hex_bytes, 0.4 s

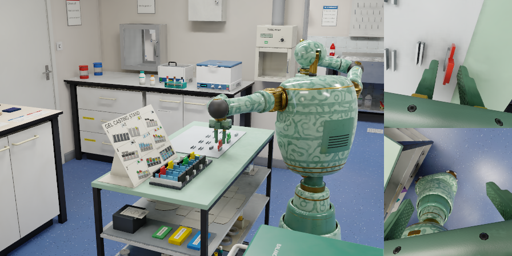R 672 505 2492, 0 100 0, 92 0 38, 110. L 148 683 2119, 1 100 1, 92 0 -40, 30. Base. Camera 741, 0 28 96, 100 0 0

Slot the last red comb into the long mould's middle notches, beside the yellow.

800800800800800800000800800800800800800FFF800800800
